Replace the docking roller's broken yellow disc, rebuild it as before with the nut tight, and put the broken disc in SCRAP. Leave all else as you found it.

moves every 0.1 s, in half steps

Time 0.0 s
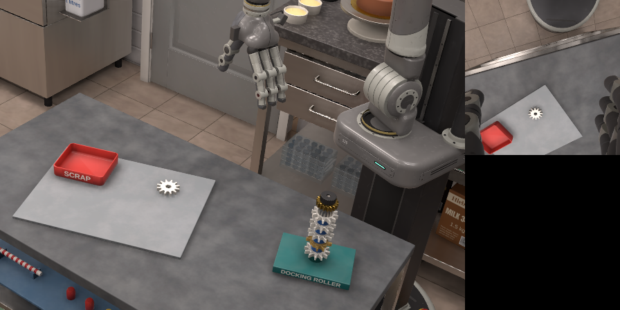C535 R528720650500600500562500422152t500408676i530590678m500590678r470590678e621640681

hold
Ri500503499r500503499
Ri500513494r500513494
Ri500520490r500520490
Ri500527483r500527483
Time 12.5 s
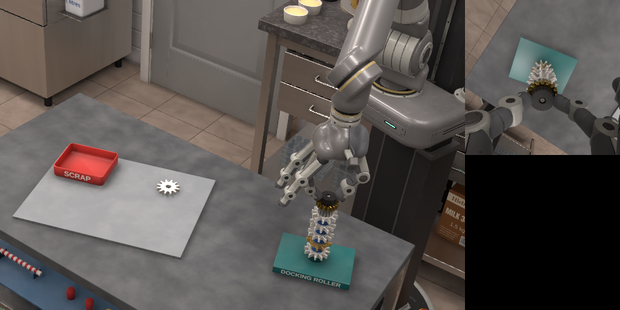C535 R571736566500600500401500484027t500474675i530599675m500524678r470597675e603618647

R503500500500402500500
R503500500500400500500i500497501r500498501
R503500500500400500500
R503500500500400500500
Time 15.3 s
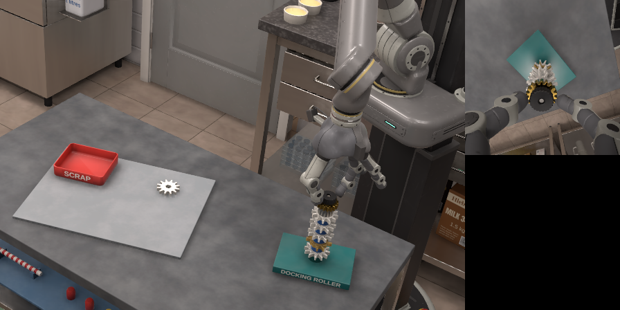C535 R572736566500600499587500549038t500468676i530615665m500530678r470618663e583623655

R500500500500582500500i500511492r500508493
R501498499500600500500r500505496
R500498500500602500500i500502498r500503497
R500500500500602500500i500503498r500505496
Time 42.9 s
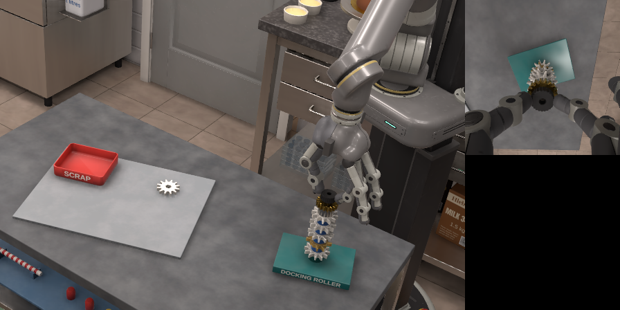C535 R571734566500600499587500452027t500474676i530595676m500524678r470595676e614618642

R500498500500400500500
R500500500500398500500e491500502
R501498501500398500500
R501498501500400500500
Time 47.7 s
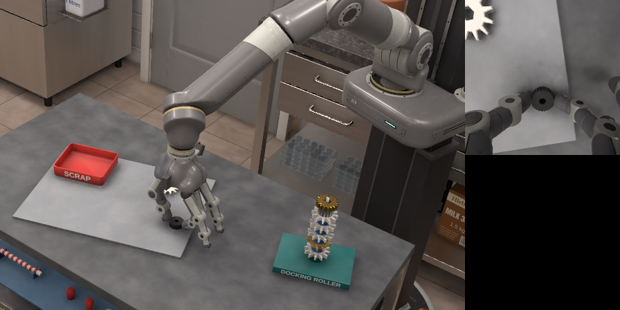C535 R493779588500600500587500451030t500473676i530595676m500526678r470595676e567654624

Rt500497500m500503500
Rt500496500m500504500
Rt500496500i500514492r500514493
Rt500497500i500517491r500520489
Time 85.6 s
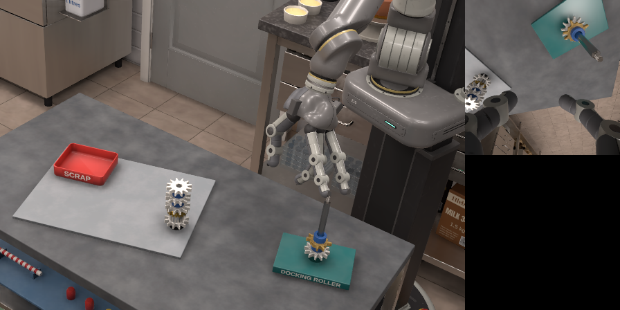C535 R552727574478594473567495426054t500455676i530624657m500532678r470622659e616611661

R569492478491468514500t500503500m500499500
R560498483491470514500t500502499i500498502m500494498r500502498
R547506487494472511500t500504500i500501500m500499500r500503497
R534514491494476508500t500505500m500501500
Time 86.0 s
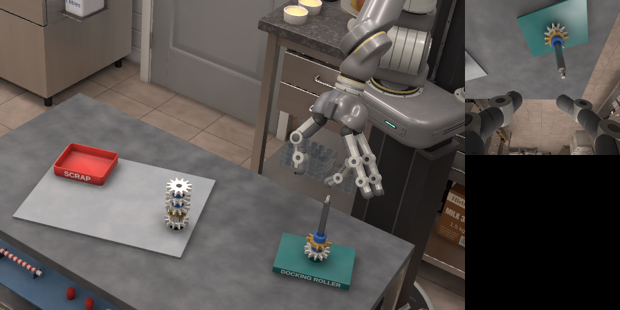C535 R565727570476590463583499444045t500461676i530624657m500529677r470622660e620610668

R527518492496484504500r500503497
R522524494497494503500t500501500i500499501m500498500
R522550494499498501500t500504499i500497503m500492498r500501499
R520574493t500502500i500499500m500498500r500503497
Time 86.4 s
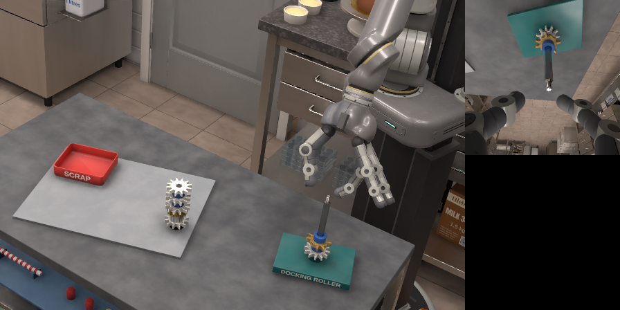C535 R571734568477588459587500451040t500465676i530624657m500528677r470621661e620610665

R512588495m500504501r500505496
R504584499i500502498
R500564503i500503497
R500538503i500503497m500501500r500501499
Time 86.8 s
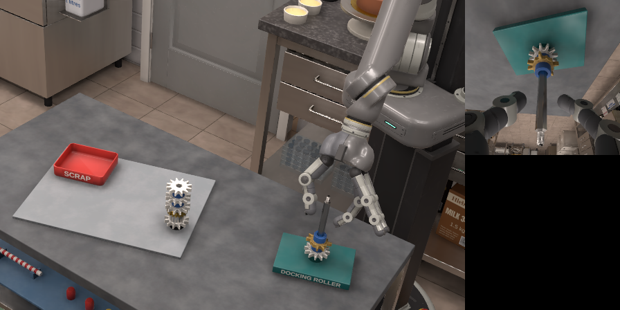C535 R572751567477588459587500451042t500466676i530621660m500531678r470625657e616614652

R500516503i500505496
Ri500503497
R500500500
Ri500505496
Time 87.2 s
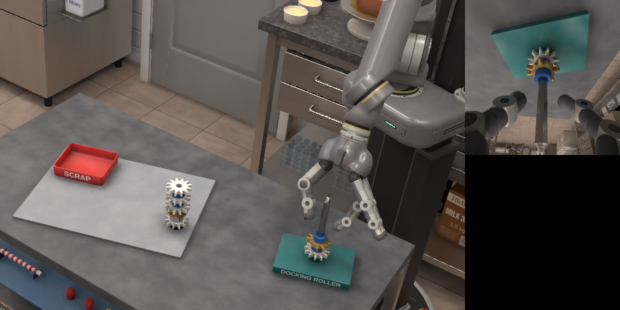C535 R572753567477588459587500451042t500466676i530619662m500531678r470625657e616614650

R500502500i500505496
R500510500
R500520500t500503500m500498500
R500532500i500500499m500495499r500499501
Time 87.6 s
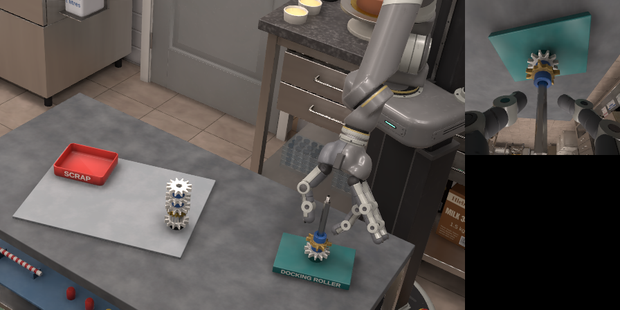C535 R572756567477588459587500451040t500467676i530624657m500530678r470625657e615615648

R499540501t500502500i500501499m500498500r500500499
R500534500t500503499i500499500m500495499r500499501
R500524500t500501500i500501499m500501500r500501499
R501512501t500500501
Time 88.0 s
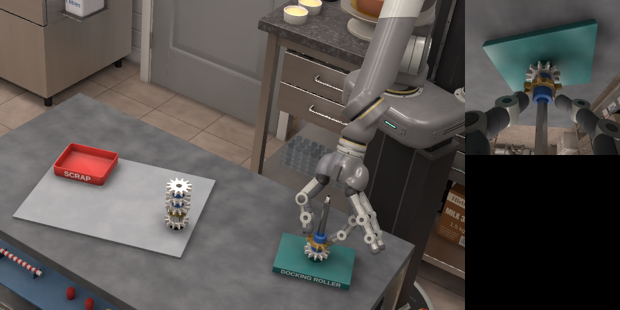C535 R572763567477588459587500451035t500470675i530624657m500527677r470624657e613618642

R501504501t500499501
R500500500
Rt500505500m500497501
Rt500506500m500496501
Rm500495500
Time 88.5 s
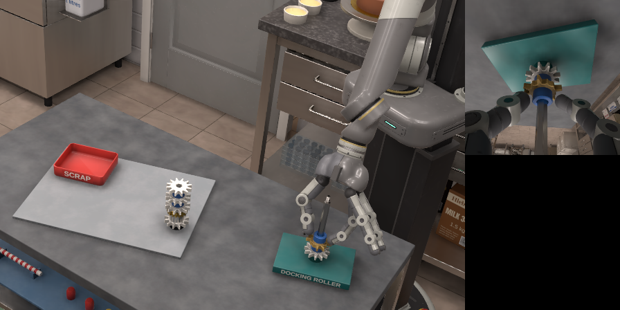C535 R572763567477588459587500451032t500472676i530625657m500527678r470625657e613618641

Rt500506500m500494500
Rt500506500m500494500
Rt500501500m500499500
Rt500504498i500498502m500494497r500498502
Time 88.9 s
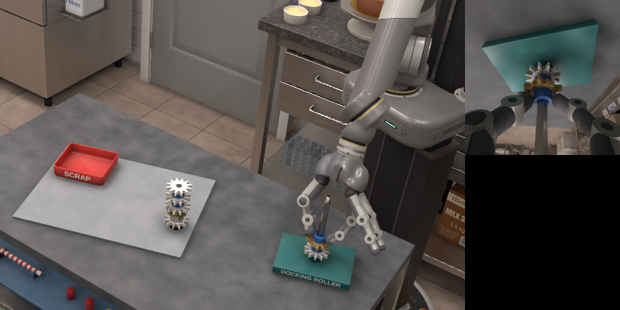C535 R572763567477588459587500451025t500475677i530625657m500524679r470625657e613618641

Rt500507497i500495505m500488495r500493506
Rt500510496i500493506m500485494r500493506
Ri500492506m500486495r500492506
Ri500492506m500486495r500492506
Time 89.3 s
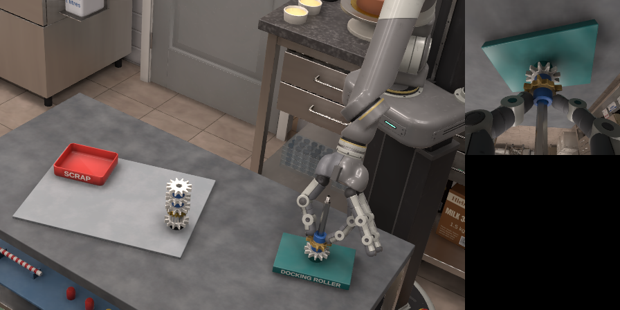C535 R572763567477588459587500451023t500476676i530617663m500522678r470618663e613618641

Rt500510497i500492506r500492506
Ri500492505r500492505
R500498500i500492505r500492505
R500488500i500492505r500492505
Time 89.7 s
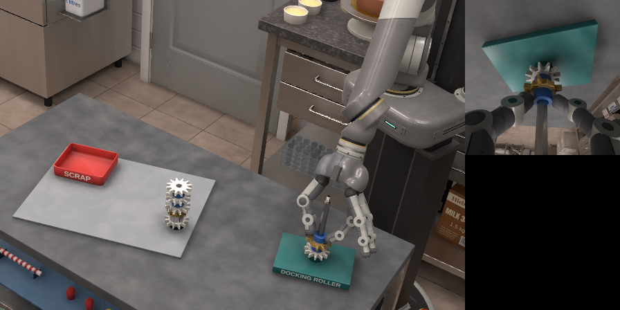C535 R572763567477588459587500451023t500476676i530608670m500522678r470607670e613618641

R500472500i500492505r500492505
R501444501i500492504r500493504
R501420501
R500404500i500496502
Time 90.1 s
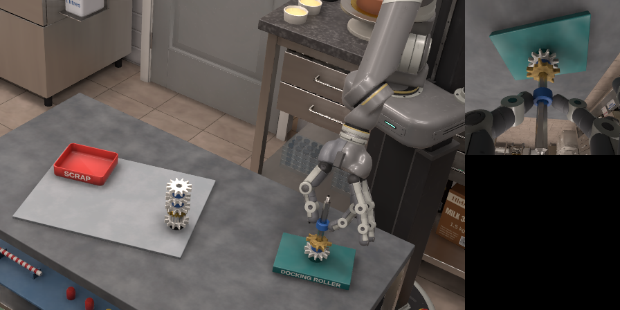C535 R572752567477588459587500451023t500476676i530598675m500522678r470599675e616614651

R500400500i500496501r500498501
R496402501
R489412502
R470436508
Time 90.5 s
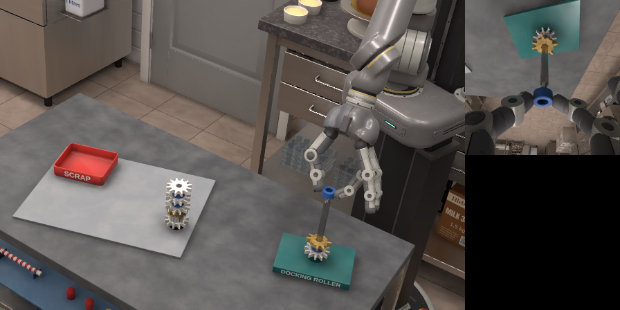C535 R571731568477588458587500451023t500476676i530594676m500522678r470598675e620610667

R448462514
R421484520
R405496526
R399504529
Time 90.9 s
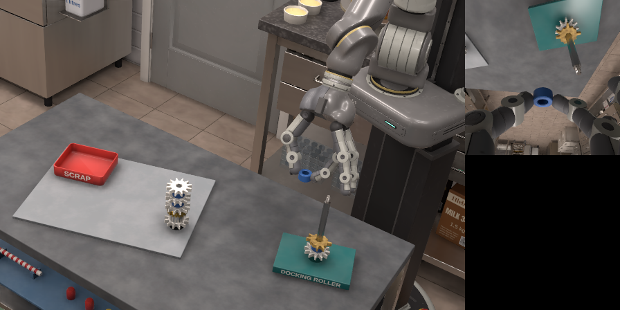C535 R556726572477588459587500451023t500476676i530594676m500522678r470598676e618610668

R399506529e473508470
R399510529
R399512526
R398514530
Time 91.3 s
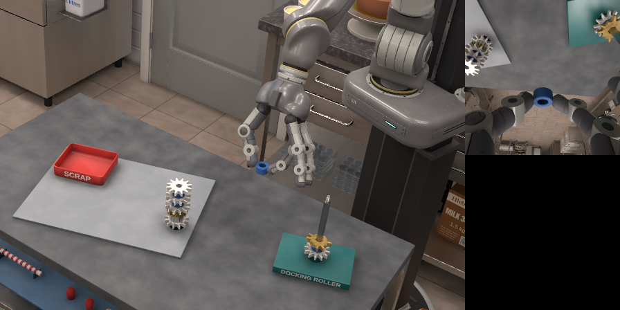C535 R533728578478588459587499451023t500476676i530594676m500522678r470598676e610612661

R399516529
R401518527
R401518527
R402520529
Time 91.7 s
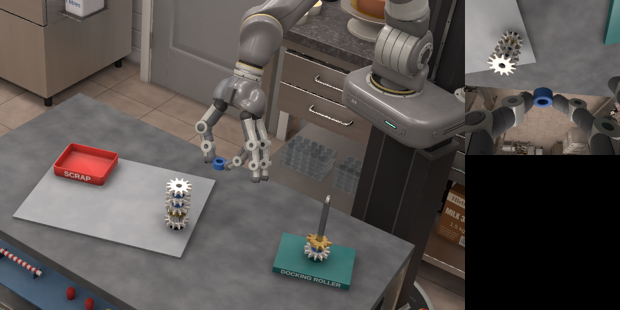C535 R511732584478588459587499451023t500476676i530594676m500522678r470598676e597616655

R406522528
R428534522
R451546514
R474544507
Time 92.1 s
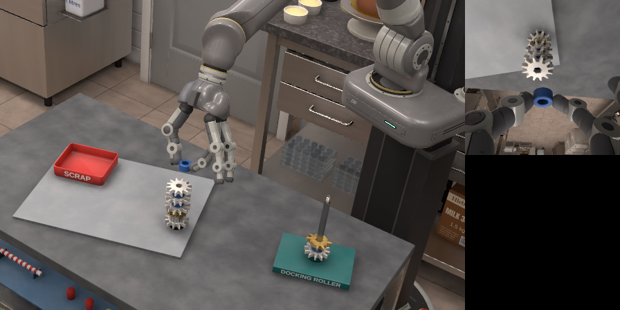C535 R495739589478588459587499451023t500476676i530594676m500522678r470598676e585623652

R491532502
R500516500
hold
hold
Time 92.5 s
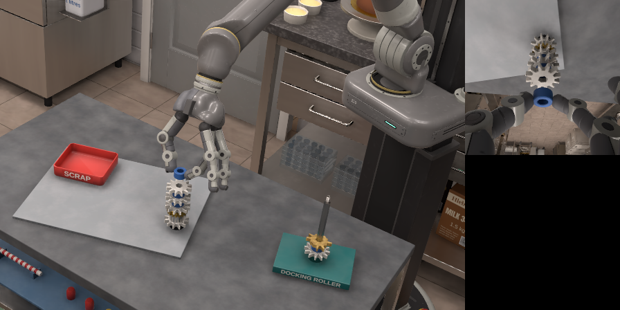C535 R494744589477588459587500451023t500476676i530594676m500522678r470598676e582624652

R501506501e494500508
R501514501e488504511
R499520501e485506508
R500520500e484506506
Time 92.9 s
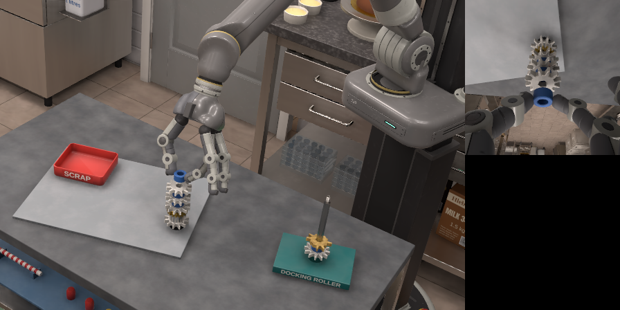C535 R493746589477588459587500451023t500476676i530594676m500522678r470598676e580625653

R501518499e485506508
R499516501t500507498m500489497r500499500e487506506
R500510500t500502499m500496499e493504504
Rt500499500m500501500r500501500e497500503
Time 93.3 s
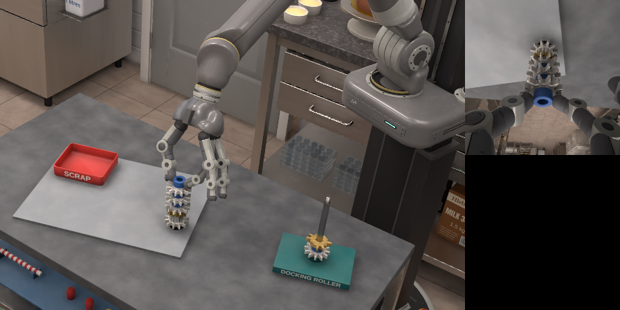C535 R493750589477588459587500451023t500476676i530594676m500523678r470596676e577626654

Rt500498500m500502500r500501500
Rt500497500m500503500
Rt500496500m500504500
Rt500495500i500513493m500504500r500513492
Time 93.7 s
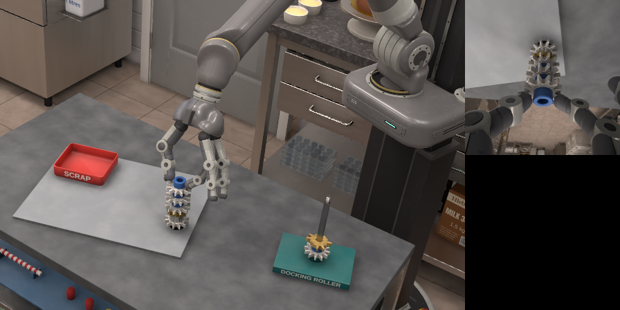C535 R494750589477588459587500451030t500473676i530594676m500526678r470598676e577626654

Ri500517491r500520487
Ri500522487r500520487
Ri500514491r500514489
Ri500510493r500508493
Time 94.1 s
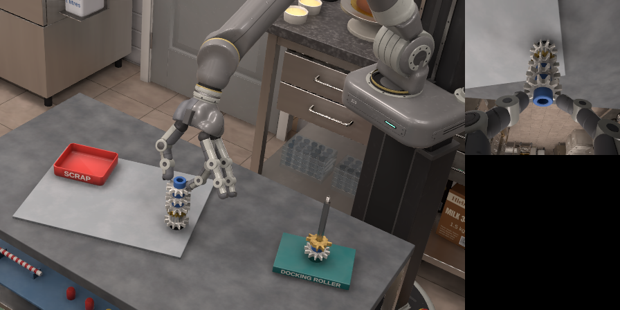C535 R494750589477588459587500451036t500469676i530616664m500529678r470620661e577626654

Ri500508494r500504496
Ri500506495r500505496
Ri500504497
Rr500505496
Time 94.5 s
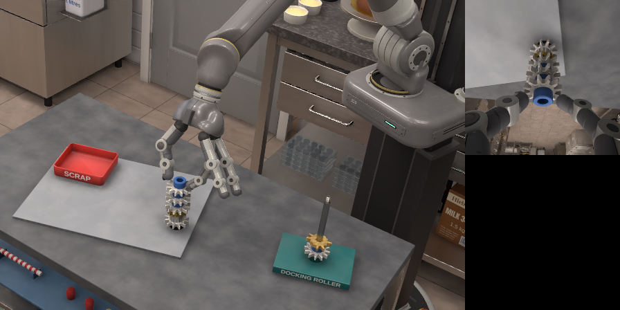C535 R494750589477588459587500451036t500469676i530624657m500529678r470621660e577626654

R500498500t500496500m500504500
R501488501t500487500m500512500e504496507
R504474499t500485500m500515500e511490515
R516454497e528480513
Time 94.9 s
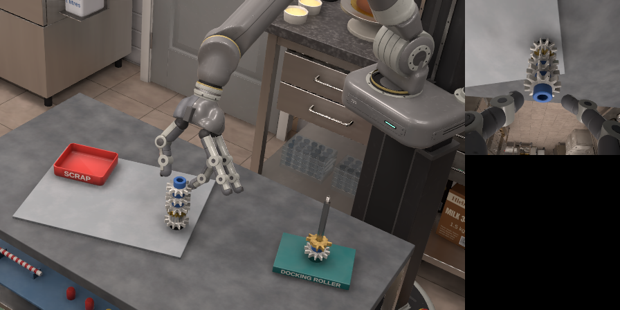C535 R494747589477588459587500451056t500460676i530625657m500539678r470624657e578625656

R532440490e546470510
R558448483
R579462477
R591472475
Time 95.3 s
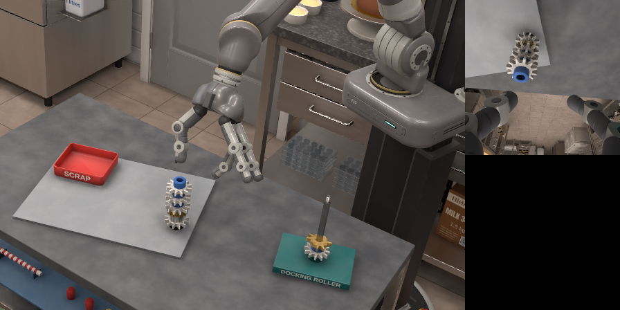C535 R506736586477588458587500451067t500454676i530625657m500544678r470624657e590618658

R595476474
R598480474
R596480473
R598482471
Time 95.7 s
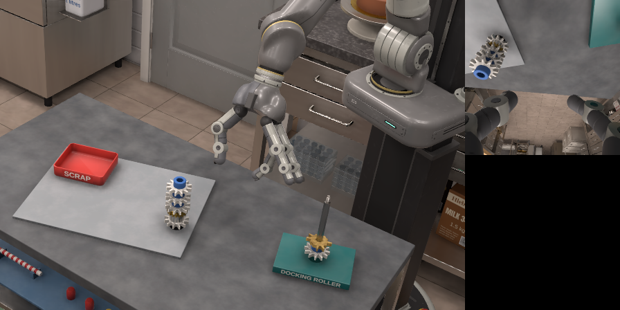C535 R527731580476588459587500451067t500454676i530625657m500544678r470624657e604613662

R598484471
R596486473
R592490474
R580494479501500499500
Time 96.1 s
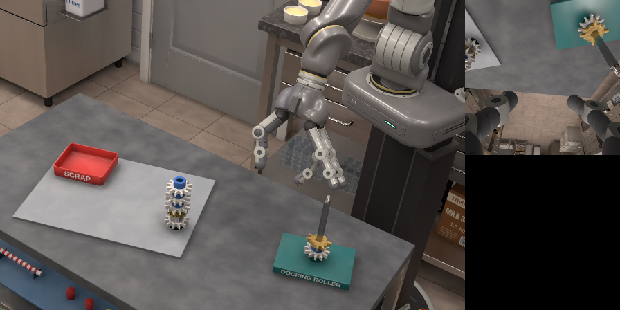C535 R548728574476588459587500451067t500454676i530625657m500544678r470624657e614610666

R563498484
R539498489
R523500493
R529504490
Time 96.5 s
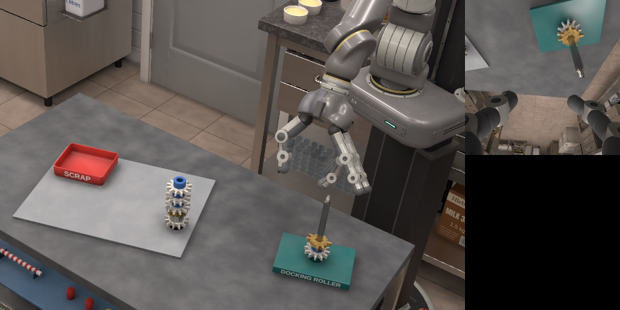C535 R558728571477588459587500451067t500454676i530625657m500544678r470624657e617610668

R545510487
R556526485
R556548485
R540572488
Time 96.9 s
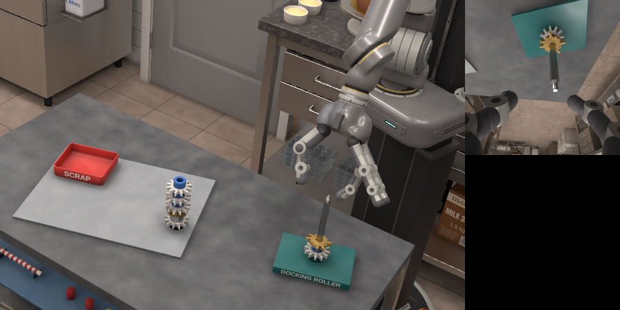C535 R569734568477588459587500451067t500454676i530625657m500544678r470624657e618610665

R523590493
R509592498
R501582501
R500560503
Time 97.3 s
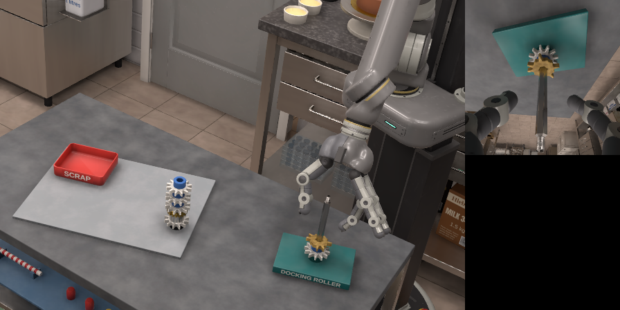C535 R572753567477588459587500451067t500454676i530625657m500544678r470624657e615614650

R500536503
R500516503
R499504501
hold
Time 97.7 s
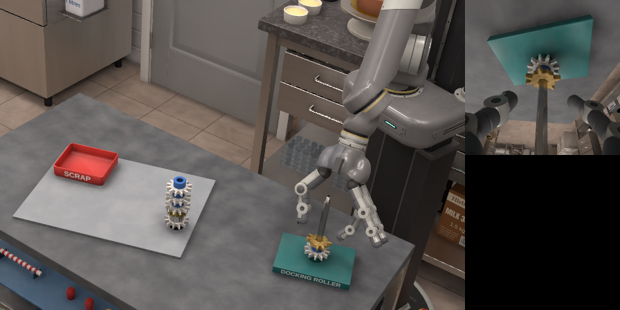C535 R572758567477588459587500451067t500454676i530625657m500544678r470624657e614616646

hold
R500510500
R500520500t500501500m500499500
R500532500t500504499i500499501m500495499r500499501
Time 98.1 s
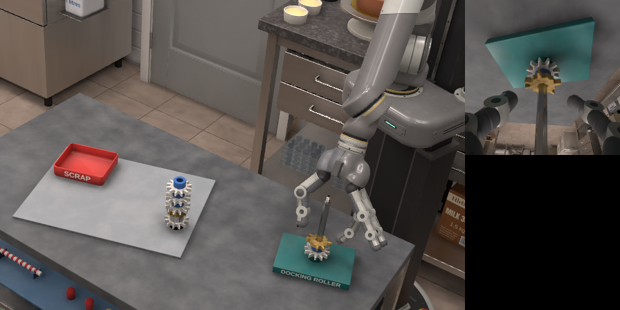C535 R572761567477588459587500451067t500454676i530625657m500544678r470624657e614617644

R500540500t500502500i500499500m500498500r500500499
R500536500t500504500i500499501m500495500r500499500
R500524500t500499500i500502498m500501500r500501499
R499512501t500499500m500501500
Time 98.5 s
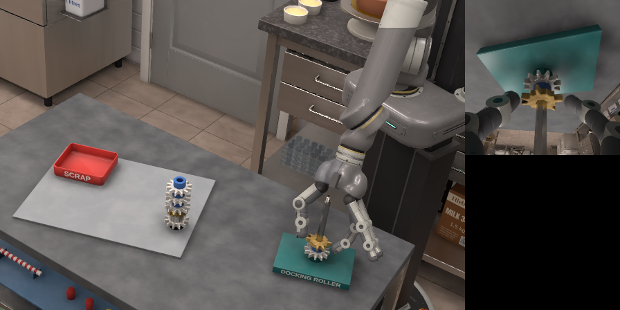C535 R572768567477588459587500451061t500457676i530623659m500541678r470625657e613620637

Ri500503497
hold
Rt500504500i500502498m500496500
Rt500505500m500495500
hold
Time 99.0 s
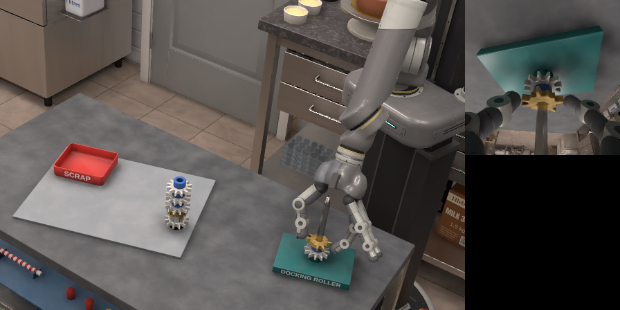C535 R572768567477588459587500451056t500459676i530622659m500538678r470625657e613620636

Rt500505500m500495500
Rt500505500m500495500
Rt500505500m500495500
Rt500501500m500499500
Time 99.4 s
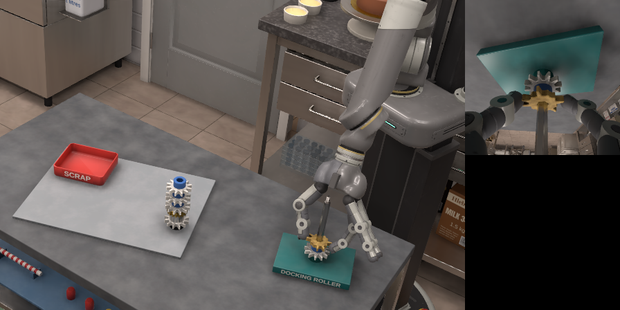C535 R572768567477588459587500451049t500463676i530622659m500535678r470625657e613620636

Rt500504499i500501499m500494499r500498502
Rt500507498i500498502m500489497r500493506
Rt500510497i500493505m500485496r500493506
Rt500509498i500492507m500488497r500492506
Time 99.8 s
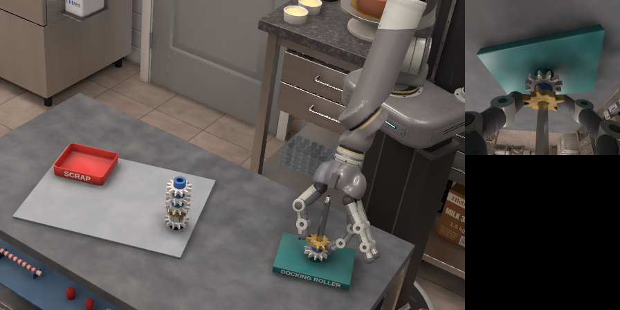C535 R572768567477588459587500451043t500464675i530616665m500530677r470619662e613620636

Rt500511498i500492506m500488497r500492506
Ri500495503r500492506
Ri500496503r500492505
Ri500495503r500492505
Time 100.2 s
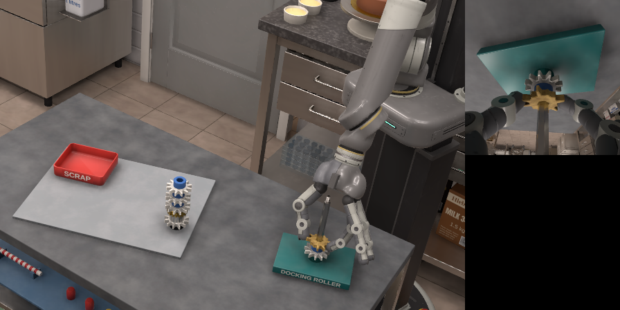C535 R572768567477588459587500451042t500464675i530609669m500530677r470608669e613621636

R504498502t500510498i500495503r500492505
R504488502i500498501r500492505
R504472502i500497501r500493504
R504444502
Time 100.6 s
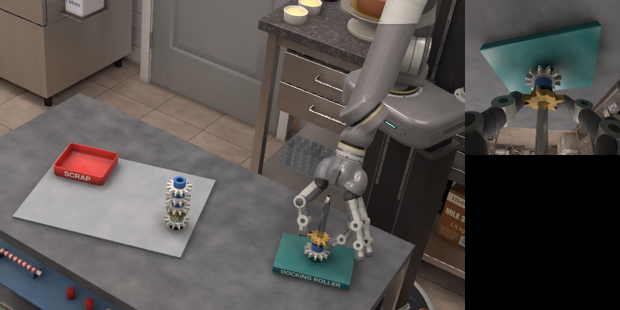C535 R572764567477588459587500450042t500464676i530604672m500530677r470600675e614619639

R503422503i500496502
R504406502i500494503r500498500
R503398500
R501396501i500496502r500498501
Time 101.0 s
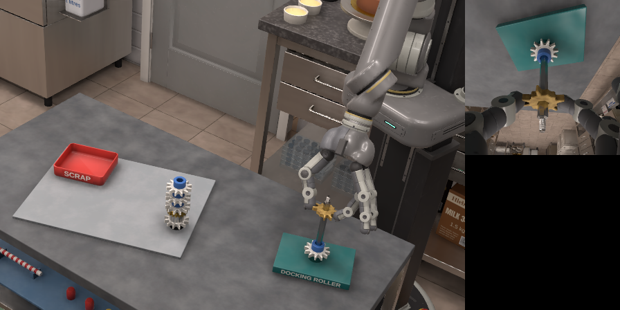C535 R572743567477588459587500451042t500464676i530598675m500530677r470597675e615612656

R500400503i500497501r500498501
R488420508
R471442513501502499500
R445468525503506497500
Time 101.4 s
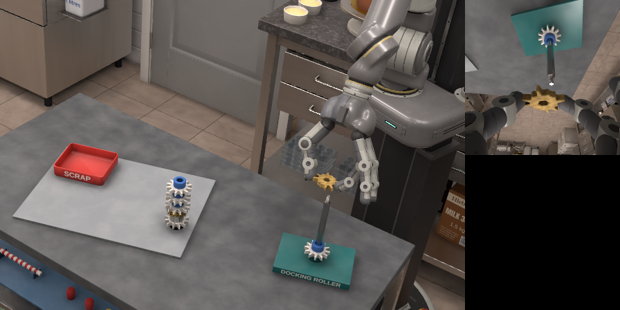C535 R568727570477589460587500450042t500465676i530595676m500530677r470595676e620609669

R423488537504508496500
R413498543506508495500
R408504545506508495500
R407508546504510496500
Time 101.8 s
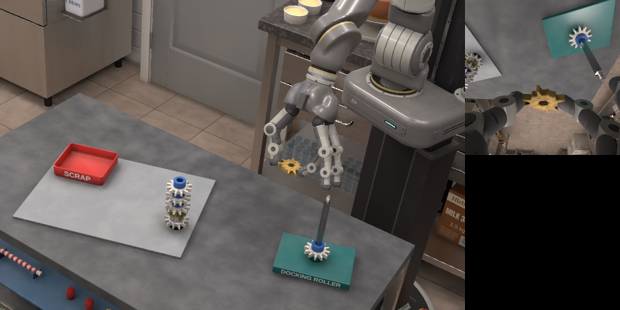C535 R548727579478591465583499445042t500465676i530595676m500530677r470595676e616610668

R407512546504510496500e471508477
R408516547506508497500e467510473
R411520545506508497500
R407522546506510497500
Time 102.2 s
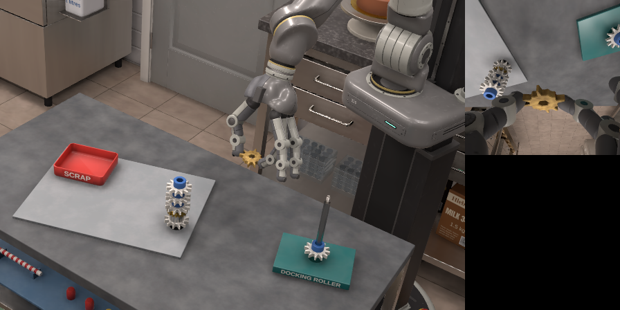C535 R528731589479593470579498439042t500465676i530595676m500530677r470595676e608612663

R408522545504508496500
R411522545504508496500
R410522546504510499500
R410522546504508499500
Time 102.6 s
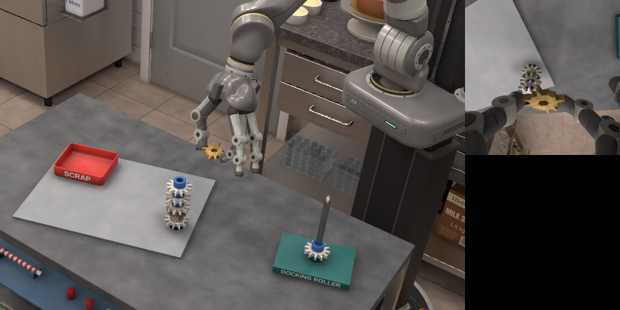C535 R508736599480595474575498434042t500465676i530595676m500530677r470595676e596616658

R410522546504508496500
R408524545504510496500
R410524543504508496500e440536478
R411522545504508499500
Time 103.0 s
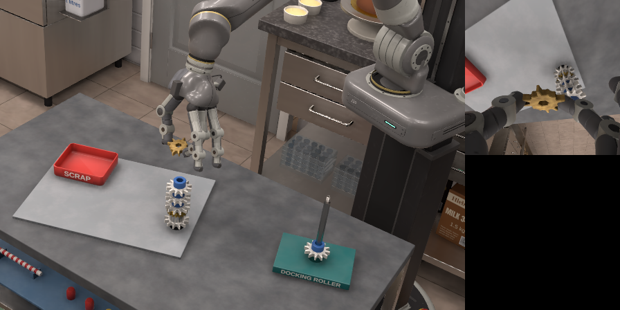C535 R488741610482596479571498430042t500465676i530595676m500530677r470595676e582623654

R411522545504508499500
R410522546504508496500
R410524546504510496500
R411524545504510499500
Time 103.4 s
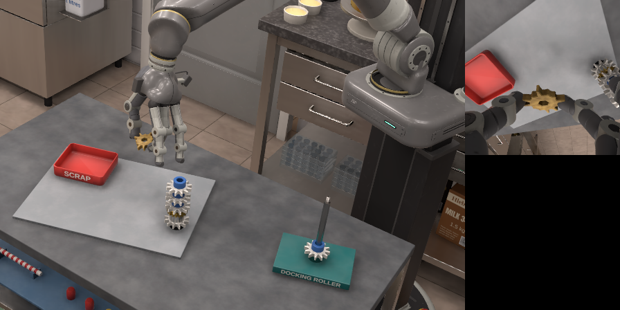C535 R469747620484597484566498425042t500465676i530595676m500530677r470595676e567634652

R411522545504508499500
R410522546506508497500
R408524545504508496500
R411526542503508497500
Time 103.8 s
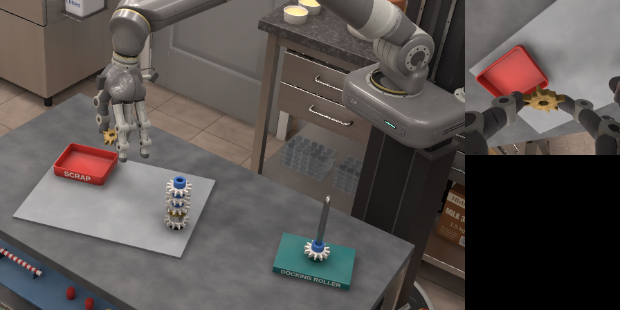C535 R449752630487598488562499421042t500465676i530595676m500530677r470595676e552649653

R417528542504508499500
R436538533503506500500
R455548522503504500500
R477544510
